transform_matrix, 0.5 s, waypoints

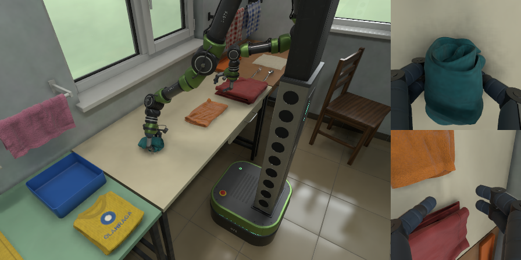R 349 -129 286, 59 0 -81, 81 -1 59, 55, tips 0 -37 145, 12 35 146, -12 35 146. L 425 416 162, 0 -2 -100, -29 96 -2, 36, tips 0 26 143, 12 -27 145, -12 -27 145. Base. Camera -282 1031 979, 46 -64 -62, -82 -57 -3
right matrix: 0.005 0.811 0.585 0.349 1.000 -0.006 -0.001 -0.129 0.003 0.585 -0.811 0.286; gripper: 0.055; thumb: 0.000 -0.037 0.145; index: 0.012 0.035 0.146; middle: -0.012 0.035 0.146
left matrix: -0.958 -0.287 0.003 0.425 -0.287 0.958 -0.019 0.416 0.002 -0.019 -1.000 0.162; gripper: 0.036; thumb: 0.000 0.026 0.143; index: 0.012 -0.027 0.145; middle: -0.012 -0.027 0.145
base: 0.000 0.000 0.000

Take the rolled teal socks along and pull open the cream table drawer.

right matrix: 0.005 0.811 0.585 0.349 1.000 -0.006 0.000 -0.130 0.003 0.585 -0.811 0.286; thumb: 0.000 -0.036 0.145; index: 0.012 0.034 0.146; middle: -0.012 0.035 0.147
left matrix: -0.956 -0.294 0.008 0.425 -0.294 0.956 -0.009 0.417 -0.005 -0.011 -1.000 0.162; gripper: 0.055; thumb: 0.000 0.039 0.147; index: 0.012 -0.033 0.147; middle: -0.012 -0.033 0.146
